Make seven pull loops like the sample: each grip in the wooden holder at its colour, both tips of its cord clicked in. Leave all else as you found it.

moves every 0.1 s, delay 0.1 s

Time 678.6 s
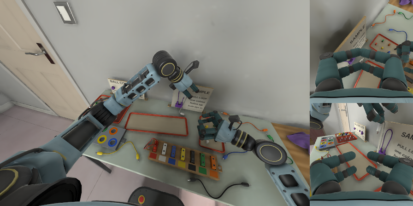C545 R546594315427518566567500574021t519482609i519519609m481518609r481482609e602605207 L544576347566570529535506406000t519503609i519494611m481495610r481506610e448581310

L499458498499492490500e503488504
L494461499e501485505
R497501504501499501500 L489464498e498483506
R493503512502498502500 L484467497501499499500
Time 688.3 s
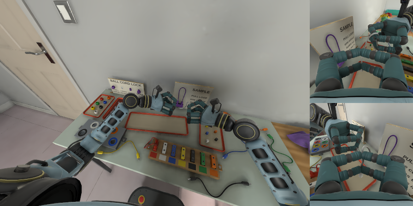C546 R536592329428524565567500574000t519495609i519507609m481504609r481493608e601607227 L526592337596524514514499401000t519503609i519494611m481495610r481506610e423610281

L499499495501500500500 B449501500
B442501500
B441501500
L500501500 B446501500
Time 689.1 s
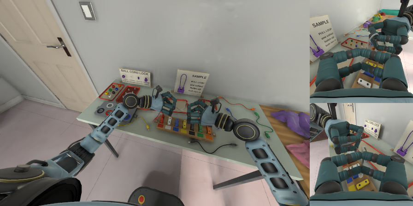C545 R536591330428524565567499575000t519495609i519507609m481504609r481493608e602606230 L526591338596524515515500401000t519503609i519494611m481495610r481506610e424610282

hold
hold
hold
hold
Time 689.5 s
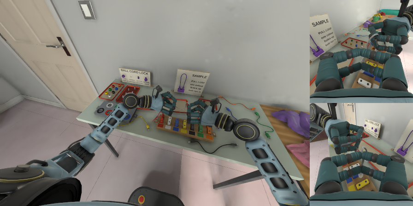C545 R535590331428524565567500574000t519495609i519507609m481504609r481493608e599605228 L525590338596524513514500401000t519503609i519494611m481495610r481506610e422609282

hold
hold
hold
R500507499 L500509499500499500500
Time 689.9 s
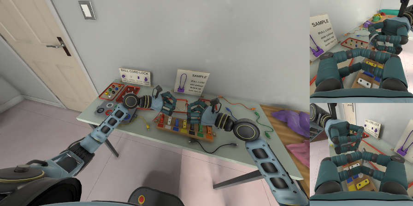C545 R535590331428524565567500574000t519495609i519507609m481504609r481493608e599605228 L525590338596524513514500401000t519503609i519494611m481495610r481506610e422609283

R499514500500499500500 L500519500
R499520500 L500528500
R499523500 L500531500500499500500
R500521499 L500529500
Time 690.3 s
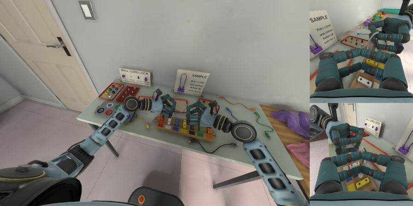C545 R535594331428524565567500575000t519495609i519507609m481504609r481493608e599606227 L525596339596524514515500401000t519503609i519494611m481495610r481506610e422610281

R500517499 L500523499
R500511499 L500514499
hold
hold
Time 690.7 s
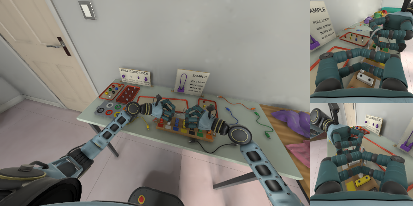C545 R535600331428524565567500575000t519495609i519507609m481504609r481493608e597607225 L525603339596524515515500401000t519503609i519494611m481495610r481506610e422612278

hold
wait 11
L498502500
L496503501
L494504501
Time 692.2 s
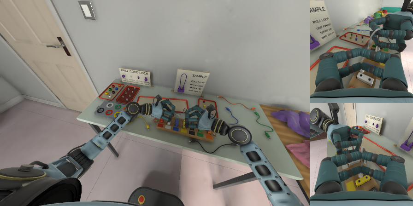C545 R535600331428524565567500575000t519495609i519507609m481504609r481493608e597607225 L525603339596524515515500401000t519503609i519494611m481495610r481506610e422612278

L494504501
L496504500
L499504500
L500505500
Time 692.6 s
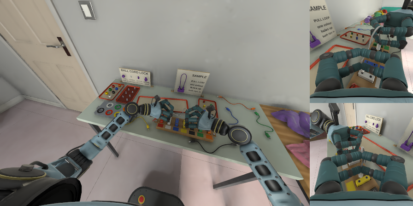C545 R535600331428524565567500575000t519495609i519507609m481504609r481493608e597607225 L523604340596524515515500401000t519503609i519494611m481495610r481506610e421612277

L501506500
L501506500
L501506499
L501506499
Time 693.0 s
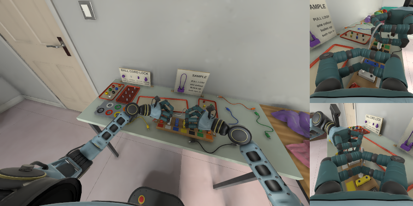C545 R535600331428524565567500575000t519495609i519507609m481504609r481493608e597607225 L524606340596524515515500401000t519503609i519494611m481495610r481506610e421612277

L501506499
L502505498
L503504496
L503503496
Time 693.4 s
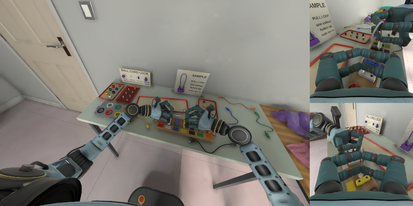C545 R536601331427524564566500575000t519495609i519507609m481504609r481493608e600608226 L525608339596524516516500401000t519503609i519494611m481495610r481506610e423613275

hold
hold
hold
hold
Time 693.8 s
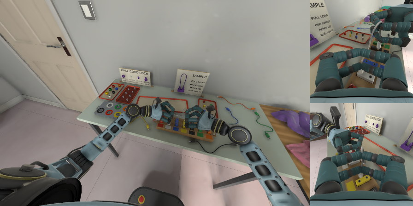C545 R536601331427524564566500575000t519495609i519507609m481504609r481493608e600608226 L526608339596524516516500401000t519503609i519494611m481495610r481506610e423613275

hold
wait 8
L501503498
L501506498
L500510498
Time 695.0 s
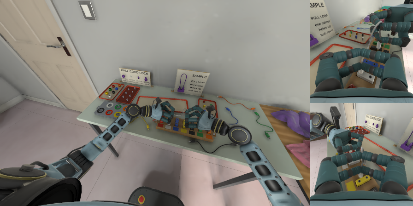C545 R536601331427524564566500575000t519495609i519507609m481504609r481493608e600608226 L526608339596524516516500401000t519503609i519494611m481495610r481506610e424613275

L500512499
L499513499
L500511500
L500511499m500519480
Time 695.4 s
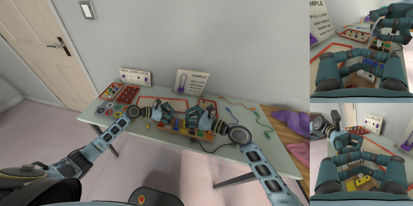C545 R536601331427524564566500575000t519495609i519507609m481504609r481493608e600608226 L526609338596524516517500401000t519503609i519494611m481495610r481506610e424614274

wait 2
Lt500487488i500521479m500519481
Lt500488490i500519482m500517484r500483484
Lt500490492i500517485m500515487r500485487
Lt500492494i500514488m500512490r500488490
Lt500493496i500511492m500509493r500490493
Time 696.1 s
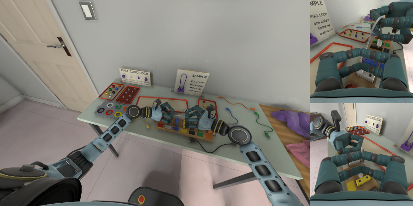C545 R536601331427524564566500575000t519495609i519507609m481504609r481493608e600608226 L526610339596525516517501401000t519503609i519494611m481495610r481506610e424614275

Lt500495497i500508494m500507495r500493495
Lt500496498i500507495m500506497r500494497
Lt500496497
hold
Lr500494496
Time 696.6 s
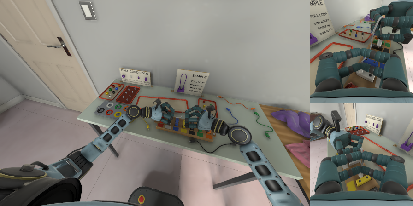C545 R536600331427524564566500575000t519495609i519507609m481504609r481493608e600608226 L526610339596525516517501401000t519504610i519493611m481494610r481506610e424614275

hold
hold
Rt500502502i500494502
Rt500504506
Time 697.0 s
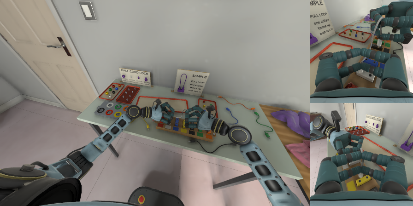C545 R536600331427524564566500575000t519495609i519507609m481504609r481493608e600608226 L526610339596525516517501401000t519504610i519493611m481494610r481506610e424614275

Rt500504506i500494502
Rt500502507i500494502
Rt500498508i500494502
Rt500496508i500494502
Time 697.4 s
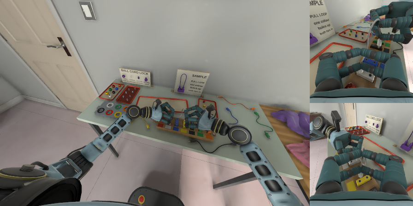C545 R536600331427524564566500575000t519495617i519509616m481505609r481493609e600608226 L526610339596525516517501401000t519504610i519493611m481494610r481506610e424614275

Rt500494507i500496502
Rt500492507i500500503
Rt500493506i500502504
Ri500503504
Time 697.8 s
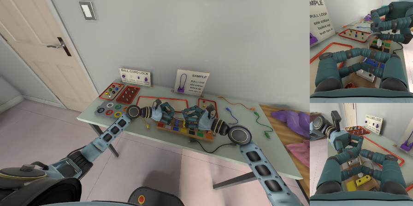C545 R536600331427524564566500575001t518488628i519505620m481505609r481493609e600608226 L526610339596525516517501401000t519504610i519493611m481494610r481506610e424614275

Rt500498501i500503503
Ri500504504
Ri500504504
Ri500504503
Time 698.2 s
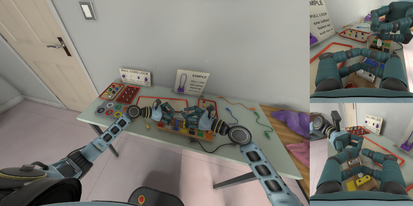C545 R536600331427524564566500575009t518483631i519508624m481505609r481493609e600608226 L526610339596525516517501401000t519504610i519493611m481494610r481506610e424614275

Ri500504503
Ri500504503
R501502502i500504503
R501502503i500503502
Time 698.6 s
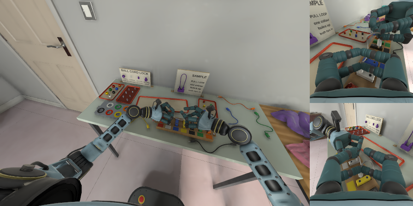C545 R536600331427524564566500575014t518483631i519513628m481505609r481493609e600608226 L526610339596525516517501401000t519504610i519493611m481494610r481506610e424614275

hold
Ri500501501
R500502501
hold
hold
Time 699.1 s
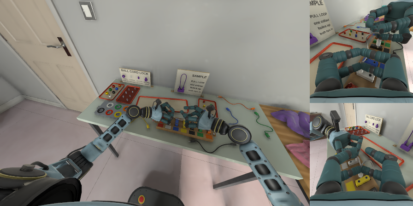C545 R537601332427524564566500575017t518483631i519517631m481505609r481493609e600608227 L526610339596525516517501401000t519504610i519493611m481494610r481506610e424614275

hold
L501506500t500496497i500507495m500505497r500495497
L501502500t500502498i500501496m500499498r500501498
L501500500t500511499i500493497m500491499r500509499
L501499500t500513499i500489498m500488500r500512500
L501498499t500511500m500488501r500512500
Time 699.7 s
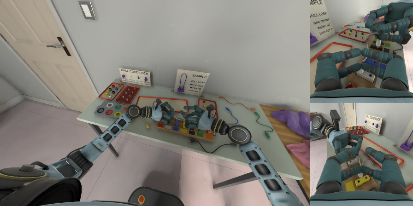C545 R537601332427524564566500575017t518483631i519517631m481505609r481493609e600608226 L526610339595525516516500401004t519510609i519490609m481490608r481510609e423613275

L500497498t500506500r500507500
L498496494i500497500m500497500r500503500
L496495489
L494492481
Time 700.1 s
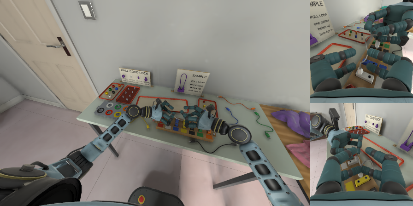C545 R535600332428524565567500575017t518483631i519517631m481505609r481493609e597607226 L525607338596524515515500401020t519518609i519482609m481481609r481519609e422613276

R498500500 L492488477
R492495507500499500500 L485482479499498502500
R484488516500498500500 L477477487498496504500
R474481526500497500500 L466478503497492506500
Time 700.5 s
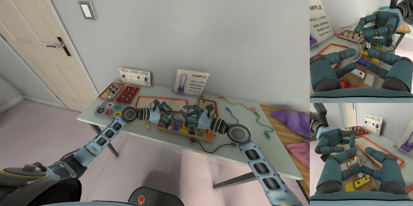C545 R534599333427524564566500575017t518483631i519517631m481505609r481493609e597607227 L521603332595525516517500401021t519518609i519482609m481481609r481519609e417612273

R466476533500496500500 L458481518497490507500
R457477533500496500500 L452487528497488508500
R449482529500495499500 L449490533497487508500
R443493518500495499500 L448492533497486507500
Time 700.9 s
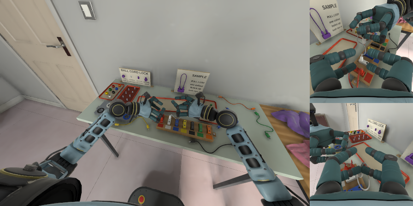C545 R525593342425524561563500578017t518483631i519517631m481505609r481493609e592607242 L510597336591533524526498404021t519518609i519482609m481481609r481519609e409608273

R442503507500495500500 L448492533497485507500
R452513494500495500500 L447492533498485506500
R467519485500495500500 L447492534498485506500
R492521478500495500500 L447493534499485505500
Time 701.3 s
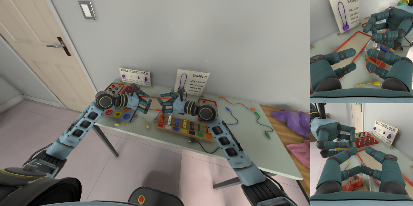C545 R506593346421525556558500582017t518483631i519517631m481505609r481493609e583607252 L490594349582542538543498410021t519518609i519482609m481481609r481519609e402603274

R513520475500496500500 L449493533499485505500
R528518476500497501500 L456494527500487504500
R531517478500497501500 L465495521500489503500
R524517484 L479498512
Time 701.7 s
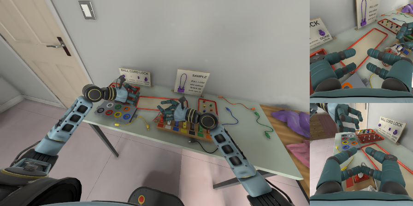C545 R509599338419524553554500584017t518483631i519517631m481505609r481493609e585610245 L474592360573546550557499418021t519518609i519482609m481481609r481519609e397598274

R515515490 L489500506500496501500
R508511495
L499500500
hold
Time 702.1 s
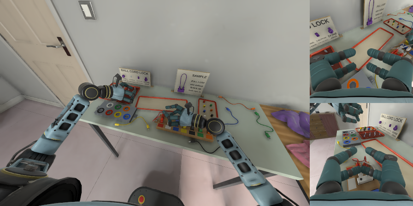C545 R514603335418524551553501585017t518483631i519517631m481505609r481493609e589610239 L470592363570547553561500420021t519518609i519482609m481481609r481519609e395597274

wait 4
R500500499
R500499498
hold
R500500498
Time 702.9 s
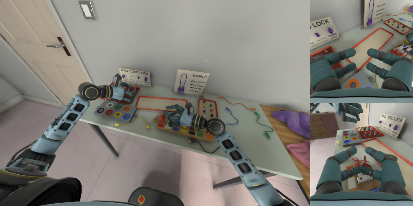C545 R514603335418524551553501585017t518483631i519517631m481505609r481493609e589610239 L470591363570547553561500421021t519518609i519482609m481481609r481519609e395597274

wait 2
R501502499
R503504499
R502506500
R501506500
